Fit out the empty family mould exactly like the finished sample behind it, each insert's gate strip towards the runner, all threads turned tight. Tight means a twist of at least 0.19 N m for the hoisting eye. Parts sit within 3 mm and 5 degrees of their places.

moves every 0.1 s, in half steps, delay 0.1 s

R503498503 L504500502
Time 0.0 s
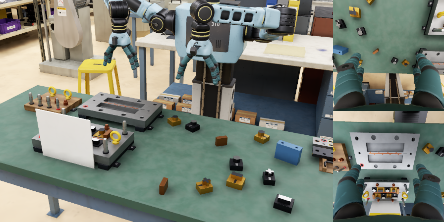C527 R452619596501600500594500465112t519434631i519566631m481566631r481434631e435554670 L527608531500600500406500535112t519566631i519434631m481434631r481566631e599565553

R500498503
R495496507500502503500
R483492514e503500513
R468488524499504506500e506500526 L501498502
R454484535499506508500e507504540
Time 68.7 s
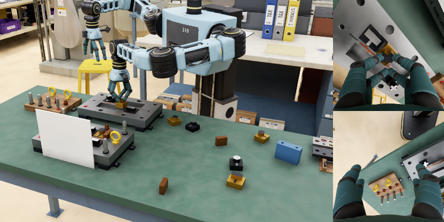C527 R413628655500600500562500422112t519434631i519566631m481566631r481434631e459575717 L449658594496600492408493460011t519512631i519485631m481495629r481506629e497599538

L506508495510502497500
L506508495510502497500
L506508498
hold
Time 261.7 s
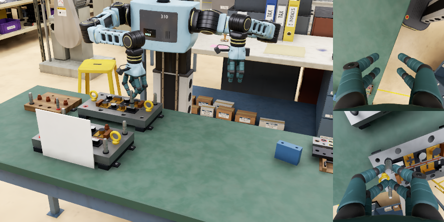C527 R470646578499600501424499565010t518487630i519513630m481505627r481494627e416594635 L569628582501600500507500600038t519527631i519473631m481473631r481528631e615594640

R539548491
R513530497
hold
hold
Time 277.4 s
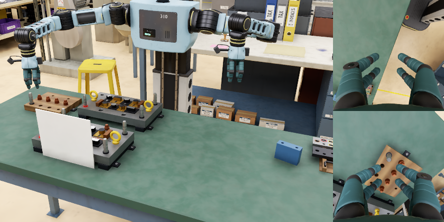C527 R348654617501600500484500599030t518477631i519524631m481523631r481476631e371595690 L569628582500600500507500600038t519527631i519473631m481473631r481528631e615594640

hold
R501508502
hold
hold
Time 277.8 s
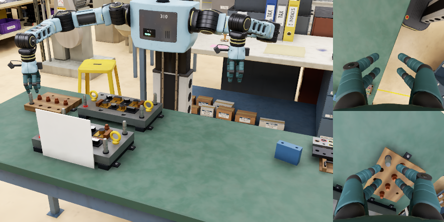C527 R348657617500600500485500599030t518477631i519524631m481523631r481476631e371596690 L569628582500600500507500600038t519527631i519473631m481473631r481528631e615594640

hold
R501510502500502500500
R501520502
R500534500
R500542500
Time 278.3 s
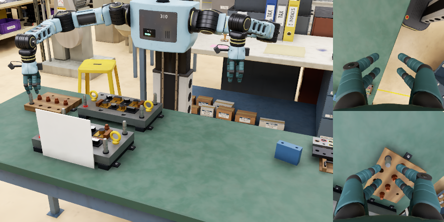C527 R348659617500600500486500599030t518477631i519524631m481523631r481476631e371596690 L569628582500600500507500600038t519527631i519473631m481473631r481528631e615594640

R500538500497500500500
R501530502
hold
hold
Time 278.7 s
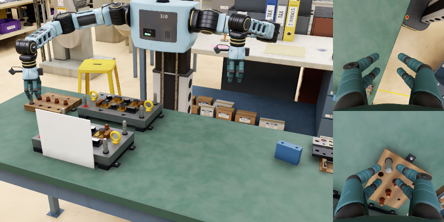C527 R348665616501600500486500599030t518477631i519524631m481523631r481476631e372598689 L569628582501600500507500600038t519527631i519473631m481473631r481528631e615594640

R501502502
hold
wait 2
Rt500511500i500488500m500489500r500511500
hold
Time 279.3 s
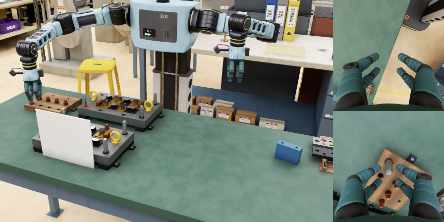C527 R348666617501600499486501599030t518477631i519524631m481523631r481476631e372599689 L569628582501600500507500600038t519527631i519473631m481473631r481528631e615594640

Rt500511500i500489500m500489500r500511500
Rt500503499i500494498m500495498r500505498
Rt500506497i500488495m500490496r500511496
Rt500511494i500480490m500484492r500516492
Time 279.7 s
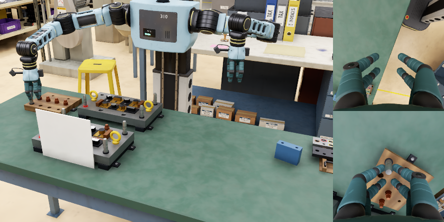C527 R348666617500600499486501599012t518486631i519515632m481512631r481487631e372599689 L569628582500600500507500600038t519527631i519473631m481473631r481528631e615594640

R500498503t500512494i500480490m500484492r500516492
R500494503t500513495i500479490r500512494
R501482502e499490498
R501462502e497484500
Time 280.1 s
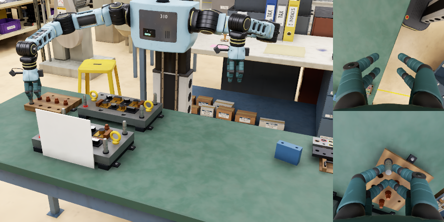C527 R348666617501600500486501599010t518487630i519513631m481506627r481494627e372599689 L569628582501600500507500600038t519527631i519473631m481473631r481528631e615594640

R514438504500496500500e495476509
R533412509500486500500
R565408516501472502500
R598424525501460502500
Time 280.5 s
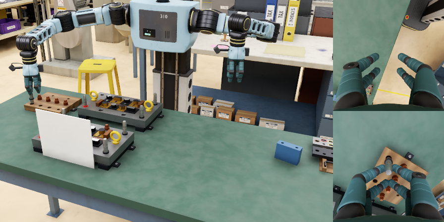C527 R350658617500600499484501599010t518487630i519513631m481506627r481494628e371595691 L569628582501600500507500600038t519527631i519473631m481473631r481528631e615594640

R626450531501452502500
R640474535502446499500
R646488535502442499500
R646496535503438497500
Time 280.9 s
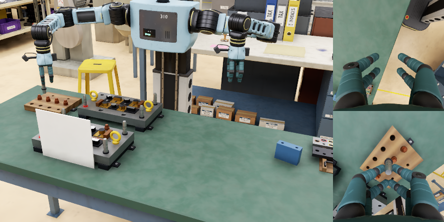C527 R367648621499600499461500592010t518487630i519513631m481506627r481494628e370592698 L569628582501600500507500600038t519527631i519473631m481473631r481528631e615595640

R647500537503436497500
R647500537503436497500
R649500536502438499500
R649500536502440499500
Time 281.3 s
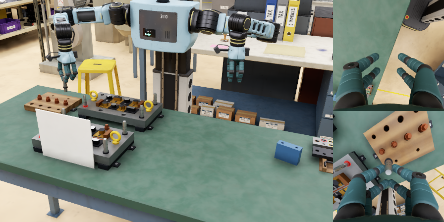C527 R390648626499600500433499574010t518487630i519513631m481506627r481494628e370592700 L569628582501600500507500600038t519527631i519473631m481473631r481528631e615594640

R649504536500444497500e504506455
R644510537500450497500
R625518532500460497500
R593526525502472499500
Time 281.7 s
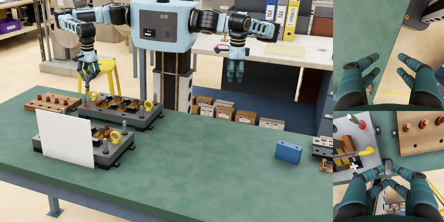C527 R413649631499600500413499550010t518487630i519513631m481506627r481494628e370594694 L569628582501600500507500600038t519527631i519473631m481473631r481528631e615594640

R558526517502482499500
R529518510
R512508505
hold
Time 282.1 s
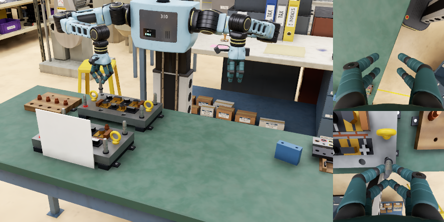C527 R425652634499600500408499538010t518487630i519513631m481506627r481494628e372596688 L569628582500600500507500600038t519527631i519473631m481473631r481528631e615594640

hold
R501500502499500498500
hold
R500498503
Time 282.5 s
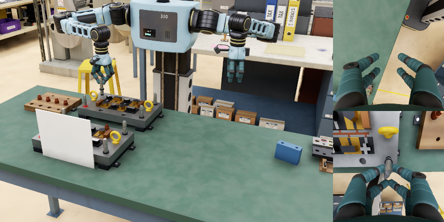C527 R425653634499600500407499538010t518487630i519513631m481506627r481494628e372597688 L569628582500600500507500600038t519527631i519473631m481473631r481528631e615594640

hold
R500498503
R497502503
R497506503
R497508503499500498500
R500508503
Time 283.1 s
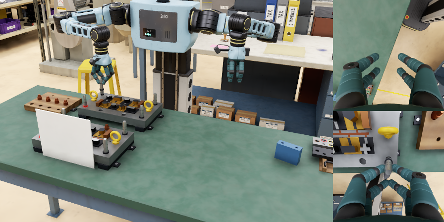C527 R425653634500600500407500538010t518487630i519513631m481506627r481494628e372597688 L569628582500600500507500600038t519527631i519473631m481473631r481528631e615594640

R500506503
R500508503500500500500
R500508503
R500510503
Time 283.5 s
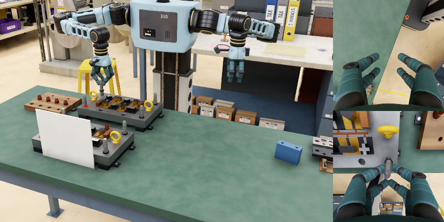C527 R425655634500600500407500538010t518487630i519513631m481506627r481494628e371597689 L569628582500600500507500600038t519527631i519473631m481473631r481528631e615594640

R500510503
R500510503
R500510503
R500510503
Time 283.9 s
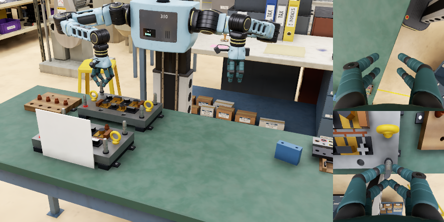C527 R425656634500600500407500538010t518487630i519513631m481506627r481494628e372598689 L569628582500600500507500600038t519527631i519473631m481473631r481528631e615594640

R498510501
R498510501
R500510503
R501510502
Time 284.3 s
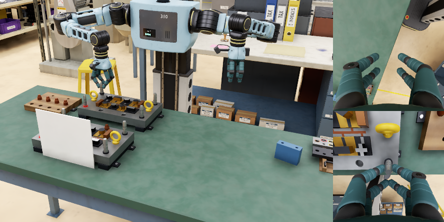C527 R425658634500600500407500538010t518487630i519513631m481506627r481494628e372598689 L569628582500600500507500600038t519527631i519473631m481473631r481528631e615594640

R501508502
hold
hold
hold
R500500503t500506498i500489496m500494498r500506498
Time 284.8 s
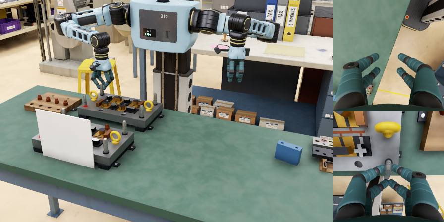C527 R425660634500600500407500538010t518487630i519514631m481506628r481494628e372599689 L569628582500600500507500600038t519527631i519473631m481473631r481528631e615594640

R500498503t500499500i500499500m500500499r500499500
R500496503t500498500i500502500m500502500r500498500
R500492503t500496500i500504500m500504500r500496500
R500474503t500490500i500510499m500512501r500488501
R497452503500502500500t500489500i500511499m500514502r500486502
R483424496500510500500t500492500i500508500m500513502r500487502
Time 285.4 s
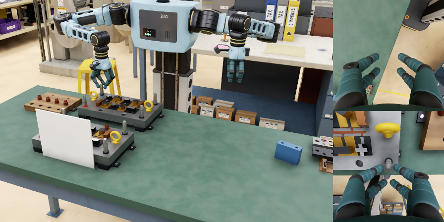C527 R425656634500600500407500538028t518477631i519522631m481516629r481484629e372598689 L569628582500600500507500600038t519527631i519473631m481473631r481528631e615594640

R464408485500522500500m500509502r500491502
R428426469500536500500m500506502
R394456453500548500500r500496501
R370482444500558500500
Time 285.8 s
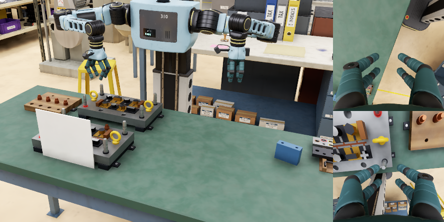C527 R419645631500600500413501549035t518474631i519526631m481524631r481476631e371594690 L569628582500600500507500600038t519527631i519473631m481473631r481528631e615594640

R362496440500562500500
R366510442500564500500
R377530446500564500500t500500501
R409566461500560503500
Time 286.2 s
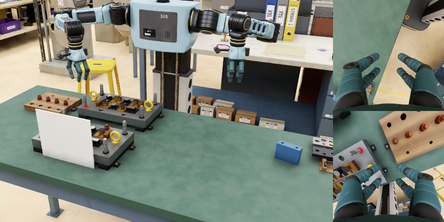C527 R397645621501600500434501575035t518474631i519526631m481525631r481475631e371593693 L569628582500600500507500600038t519527631i519473631m481473631r481528631e615594640

R444598476500552503500e504522489
R472602492498538504500e504520492
R489584499498526504500
R497552503
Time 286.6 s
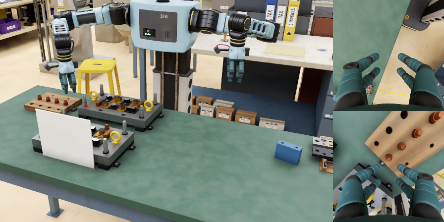C527 R388658617501600501457500590035t518474631i519526631m481525631r481475631e371596691 L569628582500600500507500600038t519527631i519473631m481473631r481528631e615594640

R500528503498506501500
hold
hold
hold
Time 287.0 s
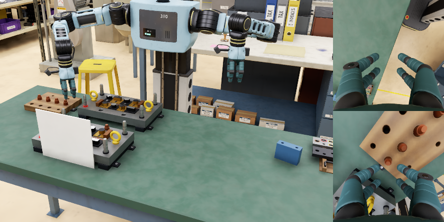C527 R388663617500600500461500592035t518474631i519526631m481525631r481475631e371597691 L569628582500600500507500600038t519527631i519473631m481473631r481528631e615594640

hold
R500508500
R500520500
R500534500
R500540500
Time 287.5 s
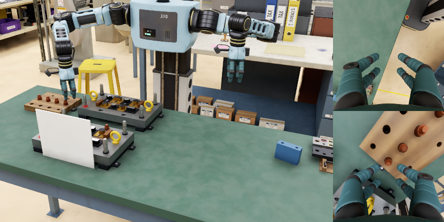C527 R388665617500600500460500592035t518474631i519526631m481525631r481475631e371598690 L569628582500600500507500600038t519527631i519473631m481473631r481528631e615594640

R500538500
R501530502
R500518503497502500500
hold
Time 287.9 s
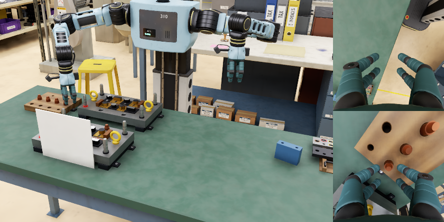C527 R388671616500600500460500592035t518474631i519526631m481525631r481475631e372600690 L569628582500600500507500600038t519527631i519473631m481473631r481528631e615594640

R500502503
R501500502500500500500
hold
hold
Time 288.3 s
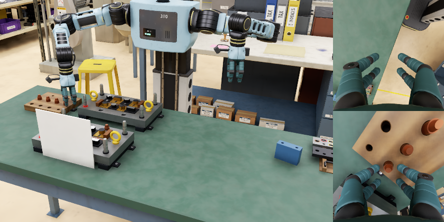C527 R388672617500600499461501592035t518474631i519526631m481525631r481475631e372600690 L569628582500600500507500600038t519527631i519473631m481473631r481528631e615594640

hold
Rt500513500i500489500m500488500r500512500
hold
Rt500513499i500488500m500487500r500512500
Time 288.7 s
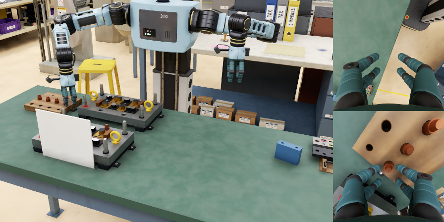C527 R388672616500600500461500592025t518480632i519522631m481521631r481479631e372600690 L569628582500600500507500600038t519527631i519473631m481473631r481528631e615594640

Ri500495500m500494500r500506500
Rt500503499i500498499m500499499r500501499
Rt500507497i500490496m500493497r500506497
Rt500511495i500483493m500486493r500513494
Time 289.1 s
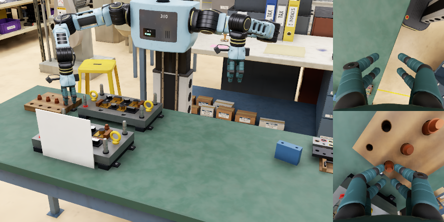C527 R388672616500600500461500592016t518486632i519518632m481512631r481487631e372600690 L569628582500600500507500600038t519527631i519473631m481473631r481528631e615594640

Rt500514494i500478491m500483492r500517492
R500498503
R500494503i500478491
R500482503
